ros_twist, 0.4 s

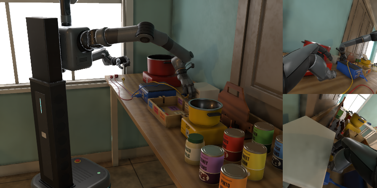R 442 -629 42, 11 -10 -99, -62 -78 1, 19, tips 13 31 122, 25 65 124, 6 66 124, -14 43 56. L 466 -77 141, -45 -81 -36, -65 58 -49, 24, tips 17 -19 123, 26 -74 125, 6 -44 75, -13 -40 66. Base. Camera -989 -1451 574, 73 61 -31, 65 -76 1

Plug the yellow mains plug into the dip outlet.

right_twist: {linear: {x: 0.004, y: 0.007, z: -0.003}, angular: {x: -0.03, y: -0.04, z: -0.24}}
right_gripper: {position: 0.003}
right_thumb: {thumb_x: 0.000, thumb_y: 0.000, thumb_z: 0.000}
right_index: {index_x: 0.000, index_y: 0.000, index_z: 0.000}
right_middle: {middle_x: 0.000, middle_y: 0.000, middle_z: 0.000}
right_ring: {ring_x: 0.000, ring_y: 0.000, ring_z: 0.000}
left_twist: {linear: {x: 0.000, y: 0.000, z: 0.000}, angular: {x: 0.00, y: 0.00, z: 0.00}}
left_gripper: {position: 0.024}
left_thumb: {thumb_x: 0.000, thumb_y: 0.000, thumb_z: 0.000}
left_index: {index_x: 0.000, index_y: 0.000, index_z: 0.000}
left_middle: {middle_x: 0.000, middle_y: 0.000, middle_z: 0.000}
left_ring: {ring_x: 0.000, ring_y: 0.000, ring_z: 0.000}
cmd_vel: {linear: {x: 0.000, y: 0.000}, angular: {z: 0.000}}
